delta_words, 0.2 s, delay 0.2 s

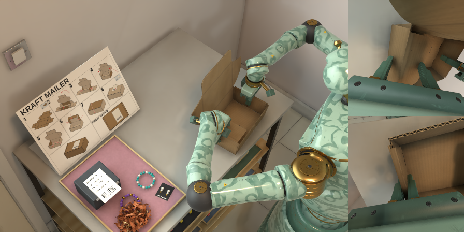R 308 1421 1108, 0 100 0, -58 1 -81, 9. L 185 1396 939, 29 87 40, 51 -49 71, 61. Base. Camera 1463, 0 81 59, 100 0 0

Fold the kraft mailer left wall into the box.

R left 1 near 1 tipaway 0 close 5 L left 1 down 19 near 2 tipnear 18 tipleft 13 close 19
